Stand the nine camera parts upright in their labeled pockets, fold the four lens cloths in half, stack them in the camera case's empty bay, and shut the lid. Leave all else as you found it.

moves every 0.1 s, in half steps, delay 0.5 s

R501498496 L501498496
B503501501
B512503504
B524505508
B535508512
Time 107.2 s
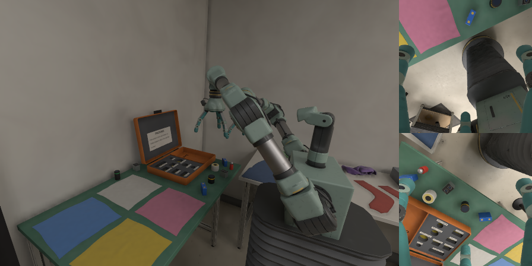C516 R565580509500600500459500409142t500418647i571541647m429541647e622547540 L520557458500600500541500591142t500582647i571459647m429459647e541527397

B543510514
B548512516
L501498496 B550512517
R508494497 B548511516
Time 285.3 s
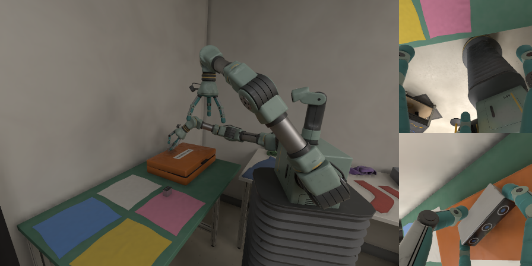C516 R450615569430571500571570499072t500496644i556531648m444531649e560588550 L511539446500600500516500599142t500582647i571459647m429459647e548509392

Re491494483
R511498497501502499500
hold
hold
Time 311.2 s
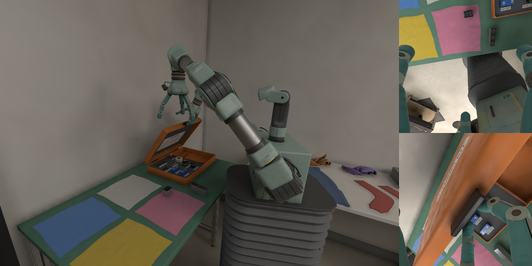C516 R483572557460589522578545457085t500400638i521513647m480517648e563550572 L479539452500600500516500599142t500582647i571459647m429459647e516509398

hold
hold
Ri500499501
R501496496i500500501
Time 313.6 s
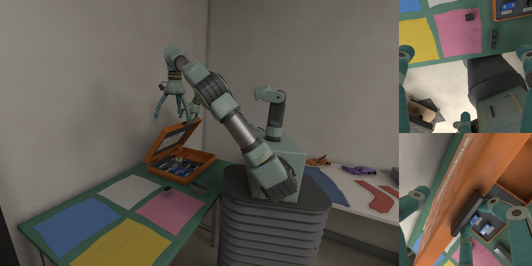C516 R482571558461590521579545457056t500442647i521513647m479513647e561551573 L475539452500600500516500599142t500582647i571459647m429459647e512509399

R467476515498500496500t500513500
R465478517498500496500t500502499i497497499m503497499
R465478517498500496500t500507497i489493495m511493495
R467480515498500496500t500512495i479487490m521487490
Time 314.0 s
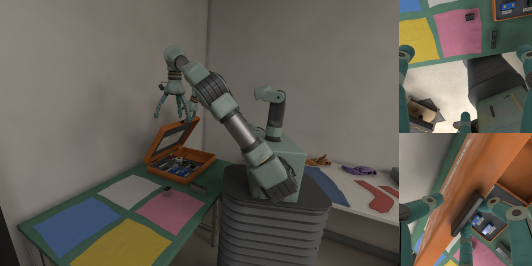C516 R479568560463591520579542457045t500459647i521513647m479513647e558548572 L475539452500600500516500599142t500582647i571459647m429459647e512509399

R468480517t500513495i480487489m520487489
R468480517t500506497i489493494m512492494
R468482517500500500500t500494504i515509506m484509506
R468482517t500494505
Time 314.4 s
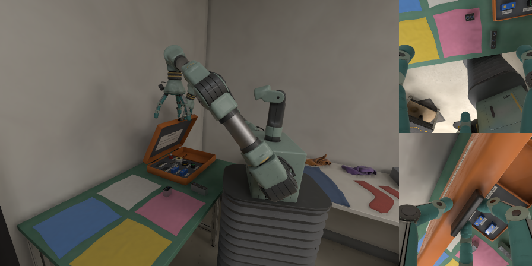C516 R473565563466592519581539456035t500470646i520513646m480513647e554545568 L475539452500600500516500599142t500582647i571459647m429459647e512509399

R465484517i514508506
R465484517500502500500t500499501i509504503m491504503
R465486517m494502502
R465488517500500500500t500501499
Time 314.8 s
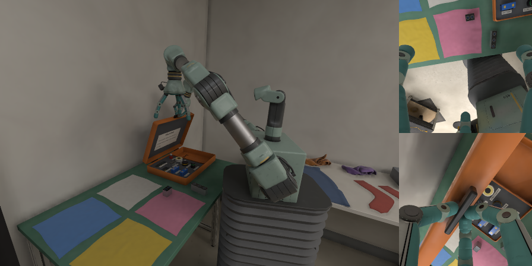C516 R467563566468593518582537456007t500480643i507503640m494503641e548542564 L475539452500600500516500599142t500582647i571459647m429459647e512509399

R468488517
R471490514500500500500i501499500m499499500
R472490512501500501500m500499500
R473492511503500503500i500498500m501498499
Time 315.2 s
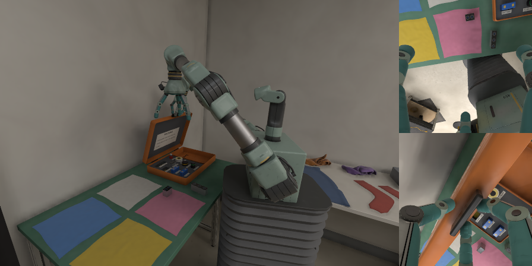C516 R461560570468593517582537455035t500475647i522514647m478514647e543539560 L475539452500600500516500599142t500582647i571459647m429459647e512509399

R476492511m502498499
R479492511502500504500i498498499
R481494509502500504500m502499499
R485494508m502499500
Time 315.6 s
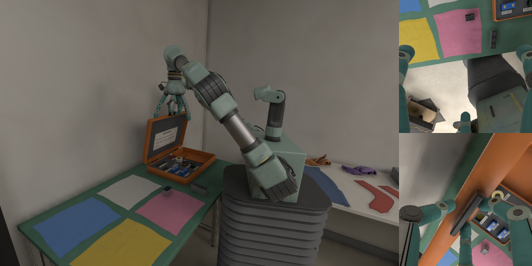C516 R455559573468593517582536455037t500476646i524514647m476514648e536537555 L475539452500600500516500599142t500582647i571459647m429459647e512509399

R487496505503500503500i498499500
R493496502m501500500
R494496500503500503500
hold
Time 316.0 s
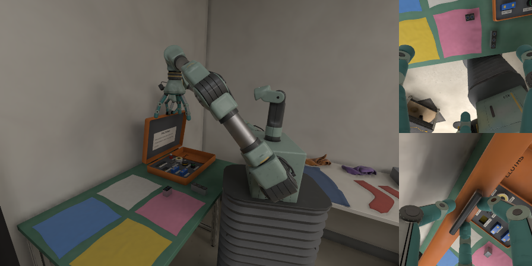C516 R451558575467593518581538455036t500476646i523513647m477513647e531536550 L475539452500600500516500599142t500582647i571459647m429459647e512509399

Ri499499500
hold
hold
hold
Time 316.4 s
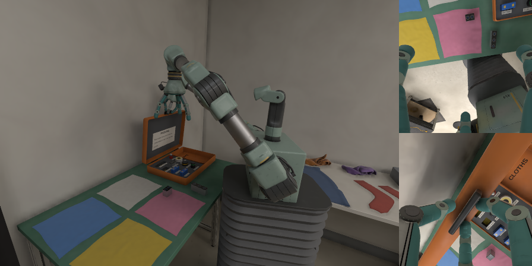C516 R448558577466592519581539456033t500476646i522512647m478512647e528536547 L475539452500600500516500599142t500582647i571459647m429459647e512509399

Ri499500499
R505496494
hold
R507498496
Ri501500500
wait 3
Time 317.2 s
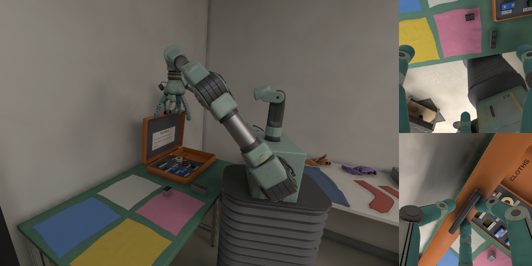C516 R447557577465592519580540456032t500476646i520512646m479512647e528536546 L475539452500600500516500599142t500582647i571459647m429459647e512509399

R501494496
R499494499500500503500
R493492502502500504500
R487494505504500507500
R482494508506500508500
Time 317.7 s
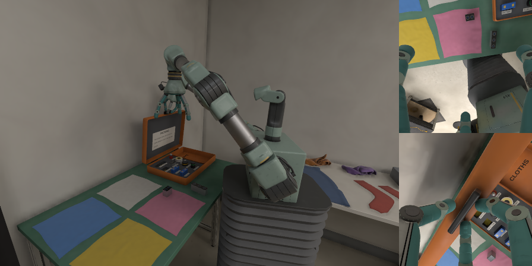C516 R448557577465592519580540456033t500476646i521512646m479512647e528536547 L475539453500600500516500599142t500582647i571459647m429459647e512509399

R478496509506500511500
R473496511506500511500i500500501
R472498512508500512500
R471498514508500512500
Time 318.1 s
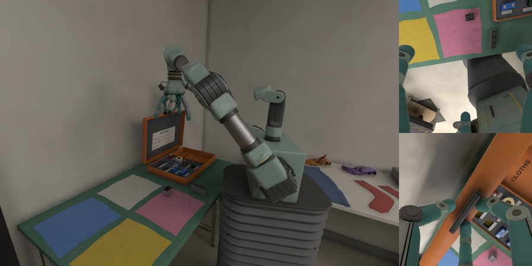C516 R447557577464591520580541456033t500476646i521512646m479512647e528536546 L475539452500600500516500599142t500582647i571459647m429459647e512509399

R469500515508500515500
R469500515508500515500i500500499
R471502514508500515500
R475500512508500512500
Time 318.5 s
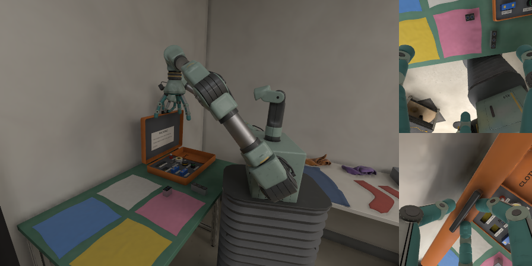C516 R442556580459588523577547458033t500476646i521513647m479512647e526537544 L475539453500600500516500599142t500582647i571459647m429459647e512509399

R479500511506500511500
R482500508505500510500
R483502506506502508500
R487502505504500507500
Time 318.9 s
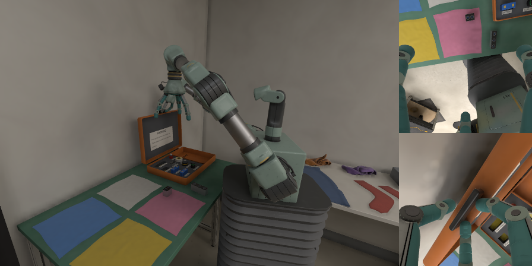C516 R436557583452584526573555460033t500476646i521513647m479512647e523539542 L475539452500600500516500599142t500582647i571459647m429459647e512509399

R492502503504500507500
R497500500
R500500497
hold
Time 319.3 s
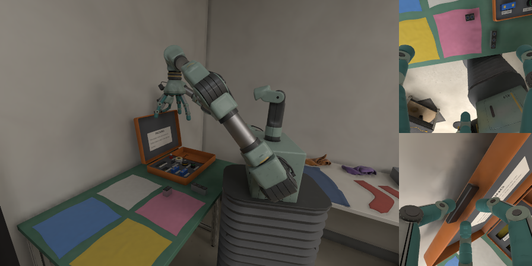C516 R431557586447580529570560462033t500476646i521513646m479512647e520540540 L475539452500600500516500599142t500582647i571459647m429459647e512509399

hold
hold
hold
hold
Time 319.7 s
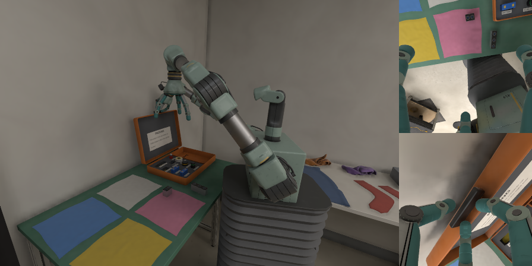C516 R429557587444577530568564463033t500476646i521513646m479512647e518541539 L475539452500600500516500599142t500582647i571459647m429459647e512509399

hold
hold
R511494491
R518492489
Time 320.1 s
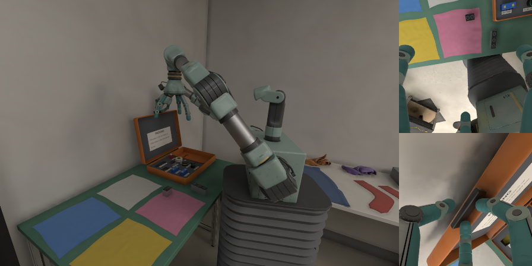C516 R428557587444577531568564463033t500476646i521513646m479512647e517541536 L475539452500600500516500599142t500582647i571459647m429459647e512509399

R531484482
R544482476
R558478464
R564480455499500499500
R548486460
hold
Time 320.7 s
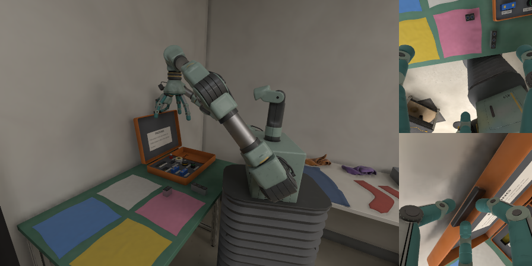C516 R429557587444577531568564463033t500476646i521513646m479512647e518541538 L475539452500600500516500599142t500582647i571459647m429459647e512509399

hold
hold
hold
hold
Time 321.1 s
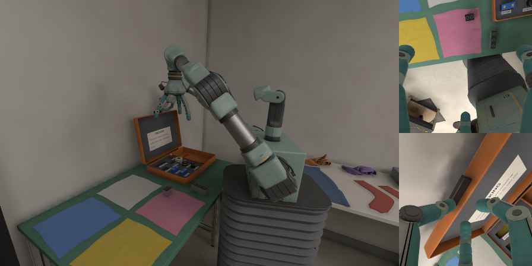C516 R436554583444577531567564463033t500476646i521513646m479512647e531541553 L475539453500600500516500599142t500582647i571459647m429459647e512509399

hold
hold
hold
R503496497
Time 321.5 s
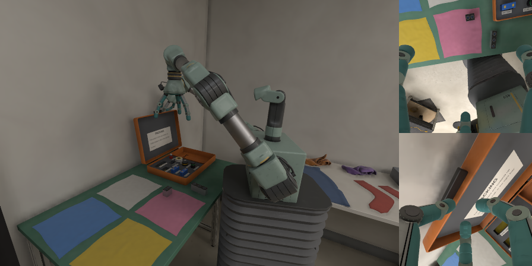C516 R439553580445578530568563462033t500476646i521513646m479512647e534541555 L475539452500600500516500599142t500582647i571459647m429459647e512509399

hold
hold
hold
R524514465497502494500t500491500i508504500m492504500
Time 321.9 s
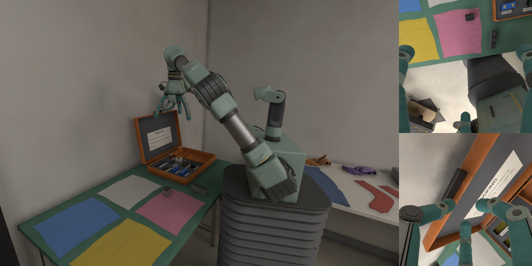C516 R439553580445578530568563462033t500476646i521513646m479512647e534541555 L475539452500600500516500599142t500582647i571459647m429459647e512509399

R543534436494502489500t500490500m492505500
R559552413491502483500m493504500
R565558407489502482500
R565560404489504482500
R562560404489504482500
R560560406489504482500
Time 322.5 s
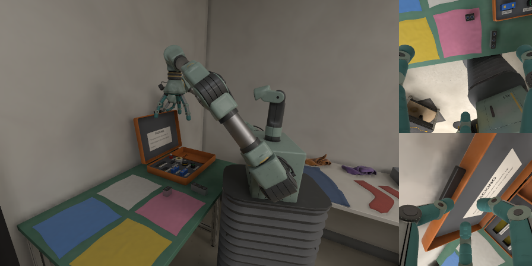C516 R441555578446579530569562462042t500471646i525514646m475514647e534541555 L475539453500600500516500599142t500582647i571459647m429459647e512509399

R560560406487502482500
R562560407487502482500
R562560407488502483500
R560560406489502482500
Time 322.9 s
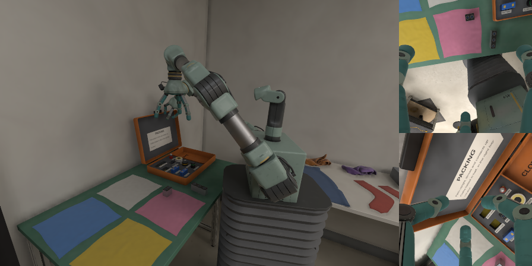C516 R450564565453584527573554458052t500466646i529517646m471517647e540544561 L475539452500600500516500599142t500582647i571459647m429459647e512509399

R562560404489502482500
R560560406489502482500
R560560406489504482500
R562560407489504482500
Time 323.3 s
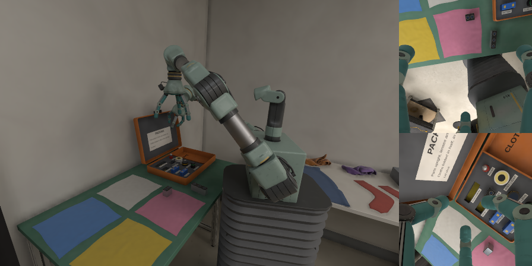C516 R460575549462590522577544453052t500466646i529517646m470517647e542546563 L475539452500600500516500599142t500582647i571459647m429459647e512509399

R560560406489502482500
R562560407489502482500
R560560406488502481500
R562560407488504481500
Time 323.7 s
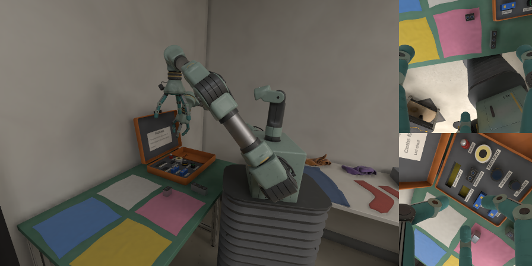C516 R471587531473595516580532449052t500466646i529517646m470517647e541549564 L475539452500600500516500599142t500582647i571459647m429459647e512509399

R560560406489504482500
R559562407488502483500e450558475
R556568410490502485500
R552578418491502486500
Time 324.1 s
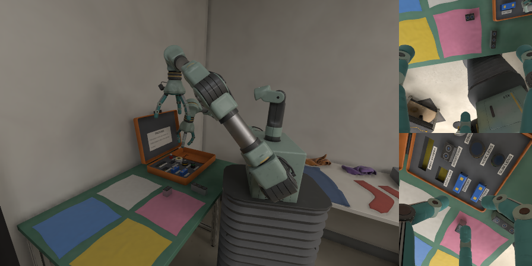C516 R482598516483598511582520446052t500466646i529517646m470517647e536553562 L475539452500600500516500599142t500582647i571459647m429459647e512509399

R544586426492502488500
R533590441
R521588457
R513576471499500499500
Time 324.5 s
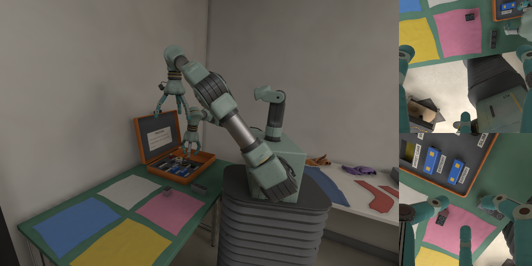C516 R492609500493600505582508444052t500466646i529517646m470517647e528560559 L475539452500600500516500599142t500582647i571459647m429459647e512509399

R508564480
R507546484
R505532488
R504518493
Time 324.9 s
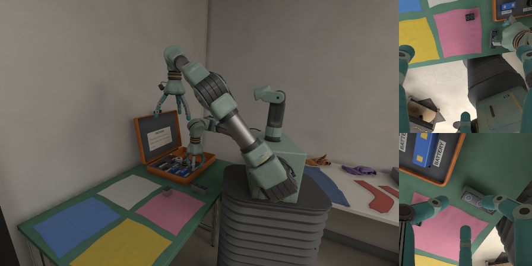C516 R498621489499600501582501443052t500466646i529517646m470517647e521572554 L475539452500600500516500599142t500582647i571459647m429459647e512509400

hold
hold
hold
hold
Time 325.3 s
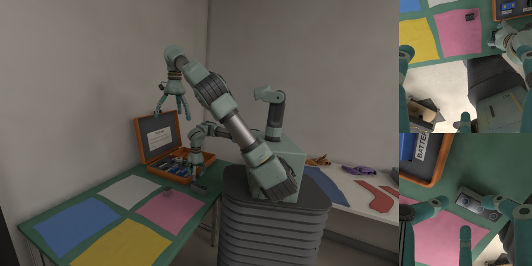C516 R500634485500600500582500443052t500466646i529517646m470517647e518581552 L475539453500600500516500599142t500582647i571459647m429459647e512509400

hold
R499498499
hold
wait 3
R501502499
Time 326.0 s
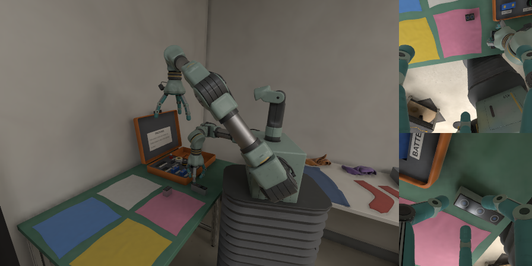C516 R500636484500600500582500443052t500466646i529517646m470517647e518583551 L475539452500600500516500599142t500582647i571459647m429459647e512509400

R501506499
R501514499
R503520497
R503526497
R503530497
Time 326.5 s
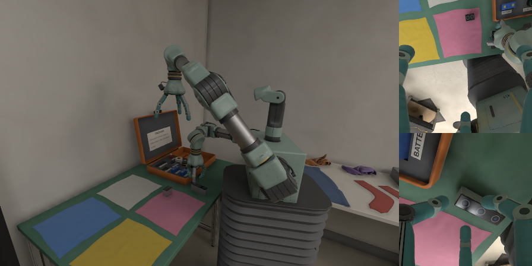C516 R500636484500600500582500443052t500466646i529517646m470517647e518583551 L475539452500600500516500599142t500582647i571459647m429459647e512509400

R503528497
R503526497
R503518497
R501512496
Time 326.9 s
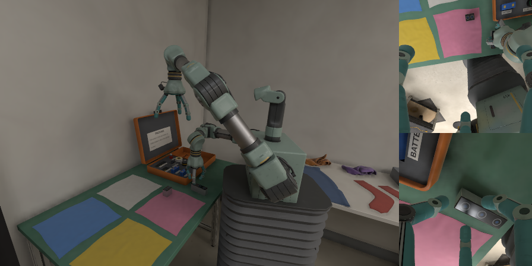C516 R499638485500600500582500443052t500466646i529517646m470517647e518584551 L475539452500600500516500599142t500582647i571459647m429459647e512509400

hold
hold
R501498499
hold
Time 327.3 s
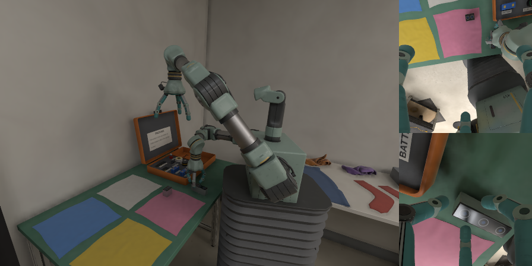C516 R500644484500600500582500443052t500466646i529517646m470517647e518587551 L475539452500600500516500599142t500582647i571459647m429459647e512509400

hold
Rt500504500i496498500m504497500
hold
Rt500504500m504498500
Rt500504500i496498500m505498500
Rt500504500i496498500m504498500
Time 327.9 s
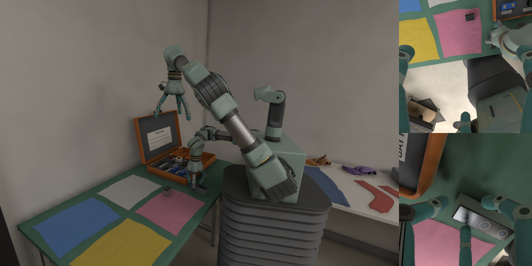C516 R500646484500600500582500443052t500466646i529517646m470517647e518589551 L475539452500600500516500599142t500582647i571459647m429459647e512509400

Rt500504500m504497500
Rt500504500i496498500m500499500
Rt500504500i496498500m499501500
Rt500504500i496498500m499501500
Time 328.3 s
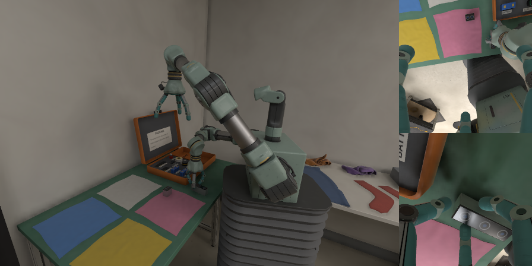C516 R500646484500600500582500443043t500470646i526515646m474515647e518589551 L475539452500600500516500599142t500582647i571459647m429459647e512509400

Rt500504500i496498500
Rt500504500i496498500
Rt500499500i499499500
Rt500505498i493496497m509495497
